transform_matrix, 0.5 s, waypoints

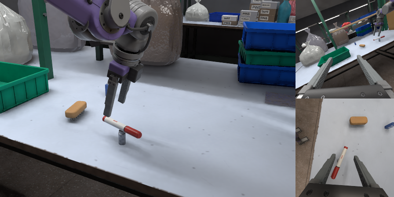R 342 -626 101, 33 14 -93, 72 -68 15, 60. L 395 24 218, 56 -83 -9, -81 -51 -29, 80. Camera -337 -491 389, 89 -29 -36, -31 -95 1
right matrix: 0.612 0.717 0.334 0.342 0.720 -0.680 0.141 -0.626 0.328 0.154 -0.932 0.101; gripper: 0.060
left matrix: -0.190 -0.808 0.557 0.395 -0.232 -0.515 -0.825 0.024 0.954 -0.286 -0.089 0.218; gripper: 0.080

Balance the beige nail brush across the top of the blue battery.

right matrix: 0.181 0.937 0.298 0.397 0.983 -0.181 -0.029 -0.598 0.027 0.299 -0.954 0.096
left matrix: -0.190 -0.808 0.557 0.395 -0.232 -0.515 -0.826 0.024 0.954 -0.286 -0.089 0.218
